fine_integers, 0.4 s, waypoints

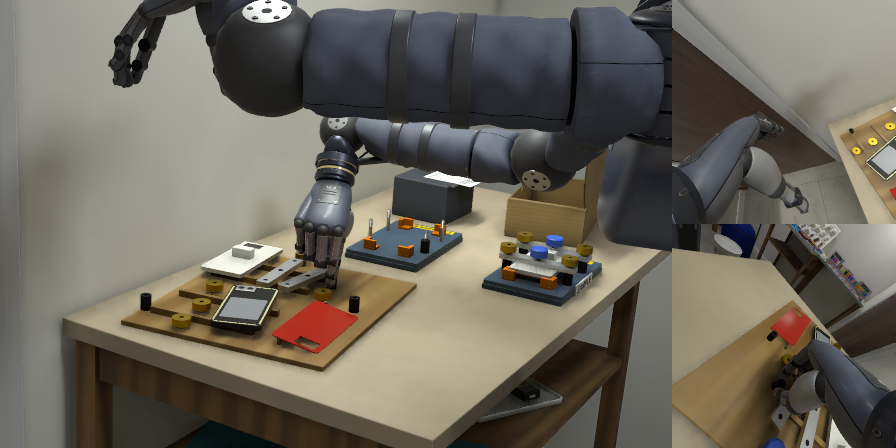R 521 -346 29, 0 0 -100, -10 99 0, 3, tips 14 33 124, 16 57 126, 6 44 69, -10 40 62, -21 39 55. L 611 -3 357, 0 0 -100, -100 0 0, 96, tips 15 12 123, 21 -106 124, 4 -106 125, -13 -107 122, -28 -104 102. Base. Camera 72 1142 578, 28 -92 -29, -95 -30 6
52080,-34596,2918,1645,-31371,66,252,1381,3262,12386,1641,5659,12552,630,4370,6946,-992,4016,6185,-2077,3921,5544,61090,-338,35746,22216,-22210,-8,9600,1510,1199,12309,2107,-10567,12423,399,-10621,12529,-1252,-10688,12155,-2813,-10440,10220,0,0,0

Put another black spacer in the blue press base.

51975,-34677,3694,1508,-31375,63,0,1593,4464,12022,1839,4460,12150,632,4375,6462,-983,4107,5721,-2077,3975,5214,61092,-339,35746,22216,-22210,-4,9600,1510,1197,12309,2107,-10567,12423,399,-10621,12529,-1252,-10688,12155,-2813,-10440,10220,2,-1,-2
